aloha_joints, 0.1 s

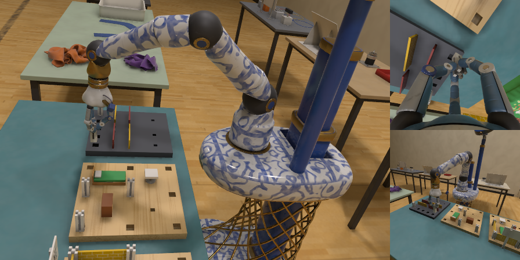R joints -26 45 -47 90 38 59 -32, 576 -48 94, 4 1 -100, 100 -1 4, 10, tips 0 -5 144, 15 8 146, -16 8 145. Torso joints 497. Base. Camera 497 920 692, -22 -83 -51, -98 17 15
[-0.449, 0.784, -0.826, 1.579, 0.665, 1.036, -0.559, 0.07, 0.000, -0.005, 0.144, 0.015, 0.008, 0.146, -0.016, 0.008, 0.145, 0.497, 0.000, 0.000, 0.000]

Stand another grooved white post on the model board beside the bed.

[-0.560, 0.781, -0.837, 1.595, 0.677, 1.022, -0.470, 0.00, 0.000, 0.005, 0.138, -0.005, -0.002, 0.134, 0.003, 0.000, 0.134, 0.497, 0.000, 0.000, 0.000]
